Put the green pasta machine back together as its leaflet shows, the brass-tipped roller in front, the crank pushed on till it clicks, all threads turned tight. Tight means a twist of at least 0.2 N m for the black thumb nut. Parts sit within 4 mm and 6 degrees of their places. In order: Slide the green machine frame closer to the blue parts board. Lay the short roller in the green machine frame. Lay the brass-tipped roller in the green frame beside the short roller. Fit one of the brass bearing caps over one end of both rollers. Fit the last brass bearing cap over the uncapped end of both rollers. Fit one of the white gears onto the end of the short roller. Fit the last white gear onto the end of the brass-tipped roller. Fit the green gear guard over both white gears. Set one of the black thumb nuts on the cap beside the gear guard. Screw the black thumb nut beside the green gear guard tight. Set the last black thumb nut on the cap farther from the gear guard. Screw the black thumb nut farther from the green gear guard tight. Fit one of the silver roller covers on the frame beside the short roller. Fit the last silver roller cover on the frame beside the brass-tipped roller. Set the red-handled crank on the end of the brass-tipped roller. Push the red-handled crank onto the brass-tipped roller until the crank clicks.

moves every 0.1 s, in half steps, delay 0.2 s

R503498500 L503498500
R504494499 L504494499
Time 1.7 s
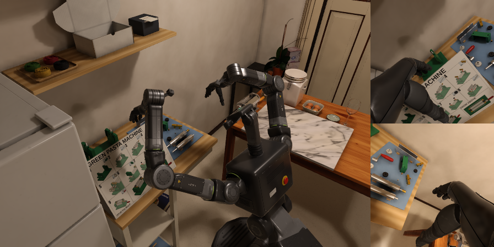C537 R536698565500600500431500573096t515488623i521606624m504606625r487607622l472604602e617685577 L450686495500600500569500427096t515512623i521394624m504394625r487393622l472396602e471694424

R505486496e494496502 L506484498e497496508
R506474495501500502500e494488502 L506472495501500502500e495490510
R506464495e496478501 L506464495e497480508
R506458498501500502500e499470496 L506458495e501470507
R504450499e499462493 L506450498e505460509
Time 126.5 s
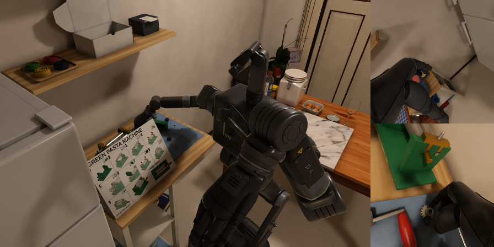C537 R426764577500600500401500486009t515530624i515565625m506543574r490540566l478539560e526708577 L513616325500600500577500564096t515512623i521394624m504394625r487393622l472396602e575631350

Rt500499500i499500500
Rt500504499i500496499m500500499r500500499l501500499
Rt501508497i501492497m500500497r500500497l501500497
R501496497i501491497
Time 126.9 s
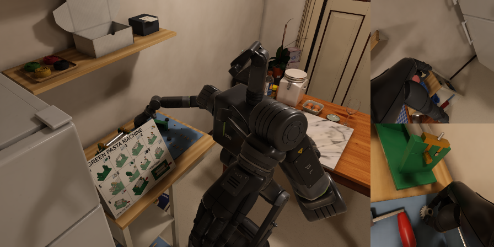C537 R426764577500600500401500486005t515532625i516562626m506543574r490540566l478539560e526708577 L513616325500600500577500564096t515512623i521394624m504394625r487393622l472396602e575631350

R501488497t500509498i501490497m500500497r500500497l501500497
R499480498m500500497r500500497l501500497
R499472498m500500497r500500497
R499468498m500500497r500500497l500500498
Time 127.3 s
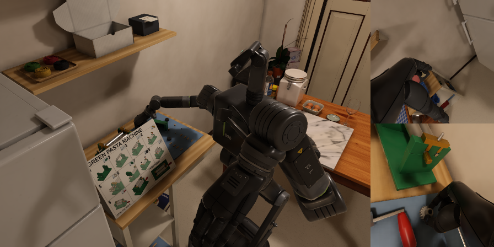C537 R426763577500600500401500486005t515532624i515561625m506544572r490540563l479539557e527708577 L513616325500600500577500564096t515512623i521394624m504394625r487393622l472396602e575631350

R499462498m500500497r500500497l500500498
R501466497
R501478497m500500497r500501498l500501498
hold
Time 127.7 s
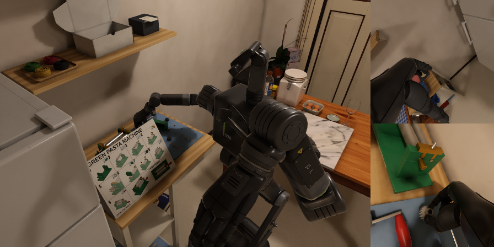C537 R426757577500600500401500486005t515533624i515561626m506544568r491540559l479539554e527706578 L513616325500600500577500564096t515512623i521394624m504394625r487393622l472396602e575631350

Rm500500497r499501498
hold
Rm500501498r499501499l500501499
hold
hold
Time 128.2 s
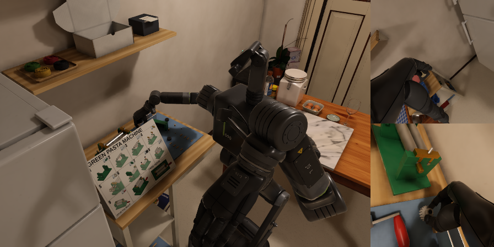C537 R426755577500600500401500486005t515533624i515561626m507545563r490541557l478541551e527705579 L513616325500600500577500564096t515512623i521394624m504394625r487393622l472396602e575631350

R499500498r500502499l500501500
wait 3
R497480495
R494462489
R490440485e487498501
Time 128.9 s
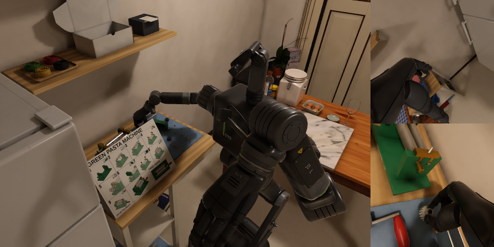C537 R426755577500600500401500486005t515533624i515561626m507545563r490543556l478542551e527705579 L513616325500600500577500564096t515512623i521394624m504394625r487393622l472396602e575631350

R485428481500498500500e481500499
R477412471501494502500e469490506
R471406464501494502500
R461410451498494501500
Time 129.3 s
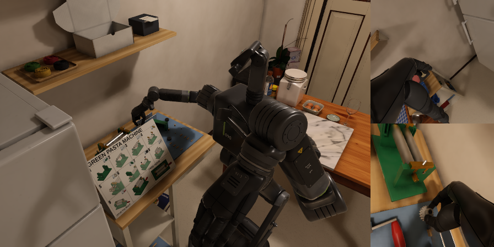C537 R424745575500600500401500486005t515533624i515561626m507545563r490543556l478542551e525705579 L513616325500600500577500564096t515512623i521394624m504394625r487393622l472396602e575631350

R452422442498494501500
R445440434498492501500
R446460436500494500500
R456490445500496500500
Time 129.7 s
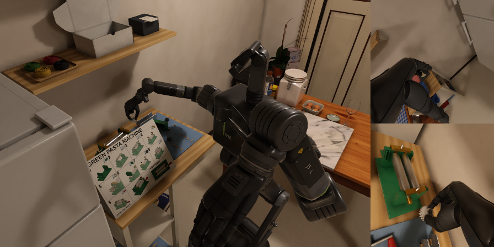C537 R417728566499600499402499481005t515533624i515561626m507545563r490543556l478542551e515700582 L513616325500600500577500564096t515512623i521394624m504394625r487393622l472396602e575631350

R468514458
R481528474499498503500
R492528486
R500518496e503500501
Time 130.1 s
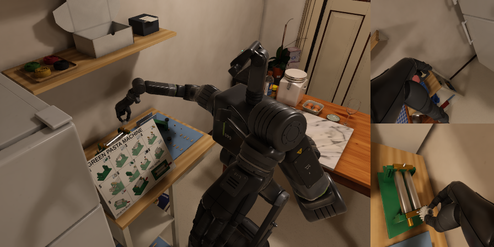C537 R408725555499600499402499478005t515533624i515561626m507545563r490543556l478542551e504697581 L513616325500600500577500564096t515512623i521394624m504394625r487393622l472396602e575631350

R501506497500500500500
hold
hold
hold
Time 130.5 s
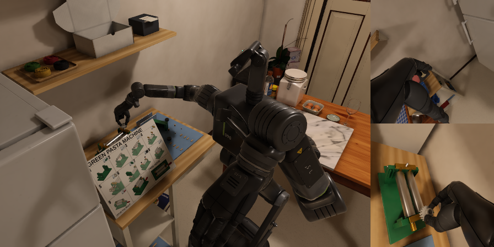C537 R407729554498600499403498477005t515533624i515561626m507545563r490543556l478542551e504697581 L513616325500600500577500564096t515512623i521394624m504394625r487393622l472396602e575631350

R502500499
R502502499501500502500
R502506499
R502508499
R502508499
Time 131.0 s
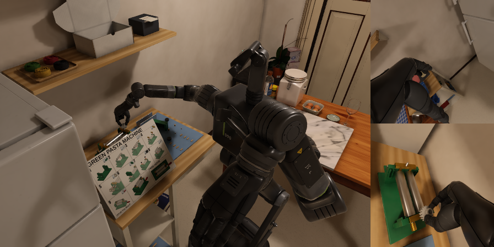C537 R407730554498600499403498477005t515533624i515561626m507545563r490543556l478542551e504697581 L513616325500600500577500564096t515512623i521394624m504394625r487393622l472396602e575631350

R501508497
R501508497
R501510497
R501508497
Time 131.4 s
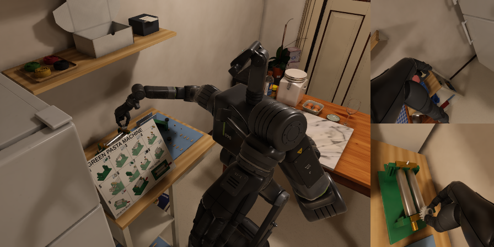C537 R407732554498600499403498477005t515533624i515561626m507545563r490543556l478542551e505698581 L513616325500600500577500564096t515512623i521394624m504394625r487393622l472396602e575631350

R501508497
hold
hold
R502498499
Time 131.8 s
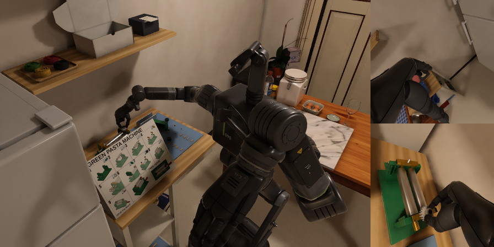C537 R407734554498600499403498477005t515533624i515561626m507545563r490543556l478542551e505698581 L513616325500600500577500564096t515512623i521394624m504394625r487393622l472396602e575631350

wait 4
Rt501505498i501495498m500500502r500499502l501499501
Rt500497499i500503499m500499504r500499504l501499503
Rt500491500i500508500m500497508r500496507l501497506
Rt500490500i500509500m500499508r500498507l501498506
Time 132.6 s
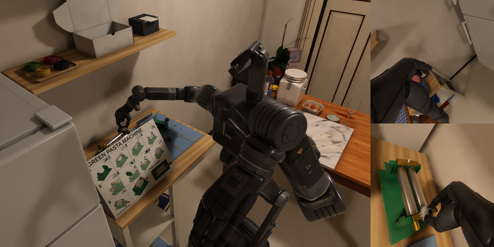C537 R407734554498600499403498477005t515533624i515561626m507545563r490543556l478542551e505699580 L513616325500600500577500564096t515512623i521394624m504394625r487393622l472396602e575631350

Rt500493501m500500506r500499505
Ri500502500m500501504r500501503l500500502
Rr500500502l500500502
R501496497t500501500l500500501
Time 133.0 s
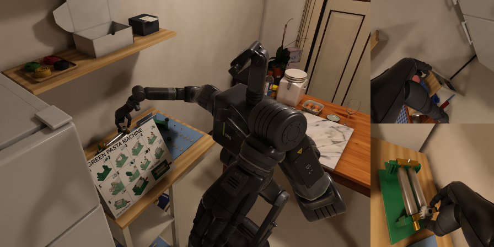C537 R407734554498600499403498477018t515524624i516570625m507543572r490540564l479539558e505699580 L513616325500600500577500564096t515512623i521394624m504394625r487393622l472396602e575631350

R501484497501498502500
R501470497502496504500
R503472496508486510500
R505484497511478517500
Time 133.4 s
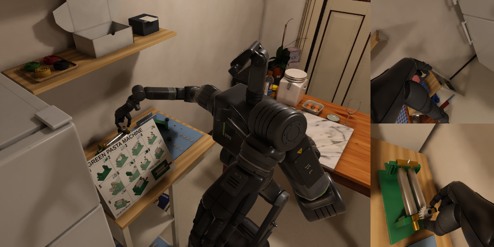C537 R407733554497600500403497477018t515524624i516570625m507543574r490540566l479539560e505698581 L513616325500600500577500564096t515512623i521394624m504394625r487393622l472396602e575631350

R505494497514472522500
R505494497514472525500
R505494497514470525500
R505494497513470523500t500501500i499499500
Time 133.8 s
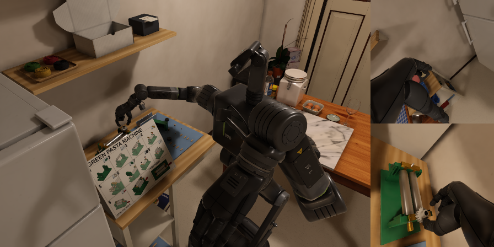C537 R407730554485599506408488462018t515524624i516570625m507543574r490540566l479539560e508699581 L513616325500600500577500564096t515512623i521394624m504394625r487393622l472396602e575631350

R505496497514470522500t500505499i500496499m500500499r500500499
R504496498513472523500t500501500i500499500m499500500r500501500
R504496498513472523500r500500501
R504496498514470525500r500500501
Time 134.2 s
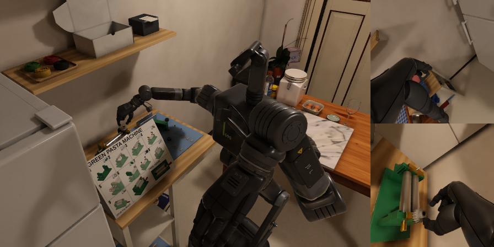C537 R407729554468594510421479443014t515526624i515568625m507543574r490540566l479539559e514701581 L513616325500600500577500564096t515512623i521394624m504394625r487393622l472396602e575631350

R505496497515470524500t500499500
R504498500515472524500
R504498500513472523500
R504498500513470523500
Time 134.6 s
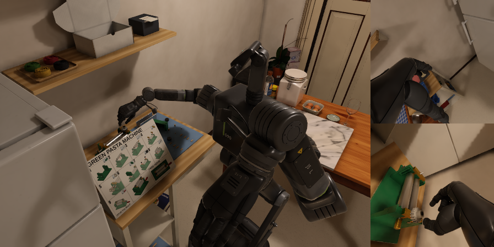C537 R407728553451587511438474426016t515525624i515569625m506543574r490540567l479539559e519702580 L513616325500600500577500564096t515512623i521394624m504394625r487393622l472396602e575631350

R504496498514470525500
R504498498515470524500
R502498499515470524500
R503498501514470522500
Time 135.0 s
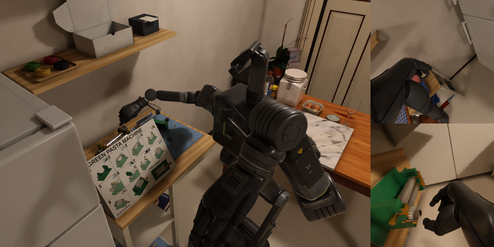C537 R407728554436576506459473413016t515525624i515569625m506543574r490540567l479539559e522705579 L513616325500600500577500564096t515512623i521394624m504394625r487393622l472396602e575631350

R503498501514470522500
R504498500514470522500
R504498500514472525500e494514489
R503498501514472525500
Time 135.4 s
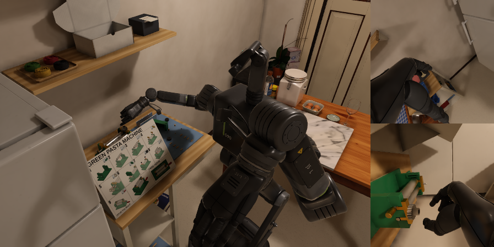C537 R407727554424565499481477405016t515525624i515569625m506543574r490540567l479539559e522710575 L513616325500600500577500564096t515512623i521394624m504394625r487393622l472396602e575631350

R503498501514470522500
R503498501514470522500
R501498502515470524500
R501498502515472524500
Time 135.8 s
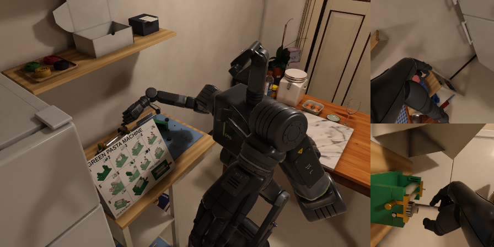C537 R408727554416553488504485401016t515525624i515569625m506543574r490540567l479539559e520713573 L513616325500600500577500564096t515512623i521394624m504394625r487393622l472396602e575631350

R503496501514472522500
R503496501513474520500
R503496501508482514500
hold
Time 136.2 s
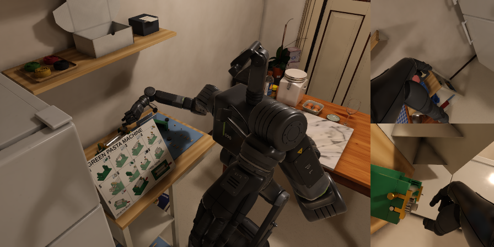C537 R408726554412541476525496403016t515525624i515569625m506543574r490540567l479539559e516714572 L513616325500600500577500564096t515512623i521394624m504394625r487393622l472396602e575631350

hold
hold
R498514496504500498500
R497528495
R496534497
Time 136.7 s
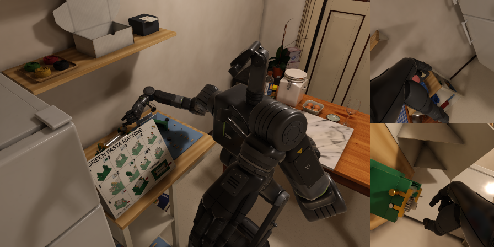C537 R408726554412537471531500405016t515525624i515569625m506543574r490540567l479539559e514714572 L513616325500600500577500564096t515512623i521394624m504394625r487393622l472396602e575631350

R499532498502502499500
R501526497
R501518497
R501510497
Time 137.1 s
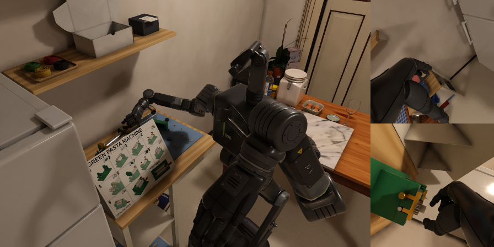C537 R408732554412538472531501405016t515525624i515569625m506543574r490540567l479539559e514716570 L513616325500600500577500564096t515512623i521394624m504394625r487393622l472396602e575631350

hold
hold
Rt500503500i499498500
Rt500505500i499496500
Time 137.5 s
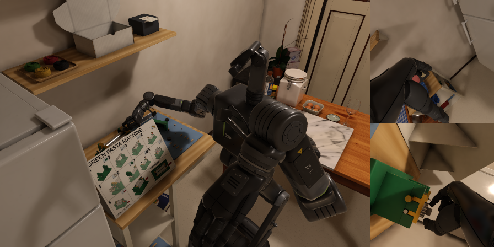C537 R408735554412539473530502405016t515525624i515569625m506543574r490540567l479539559e514716569 L513616325500600500577500564096t515512623i521394624m504394625r487393622l472396602e575631350

Ri500495500
Rt500504500i500495500
Rt500504500i500495500
Rt500504500i500495500
Rt500504500i501494500
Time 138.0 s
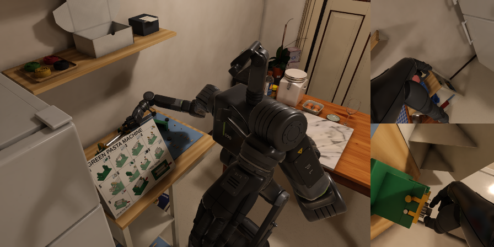C537 R408735554412539473530502405009t515530624i515565626m506543574r490540567l479539559e514716570 L513616325500600500577500564096t515512623i521394624m504394625r487393622l472396602e575631350

Rt500504500i501494500
Rt500502499i500496499r500500499
Rt501507497i501493497m501500498r500500497l500500498
Rt501510496i501491496m501500497l501500497
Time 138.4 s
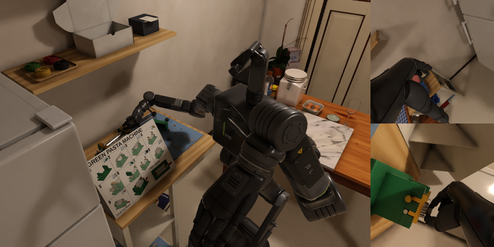C537 R408735554412539473530502405004t515533625i516560626m506543574r490540567l479539559e514716570 L513616325500600500577500564096t515512623i521394624m504394625r487393622l472396602e575631350

R500492500t501510497m500500497r500500497e501492506
R500484500t501510498m500500497r500500497l501501497
R501474497m500500497r500500497
R501468497m500500497r500500497l500500498
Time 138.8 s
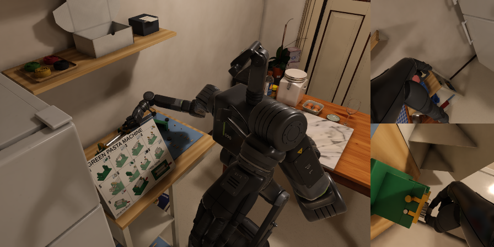C537 R408735554412539473530502405003t515533624i516559625m507544572r490540563l479539557e514716570 L513616325500600500577500564096t515512623i521394624m504394625r487393622l472396602e575631350

R501472497m500500497r500500497l500500498
R499480498
R499490498m500500497r500501497l500501498
hold
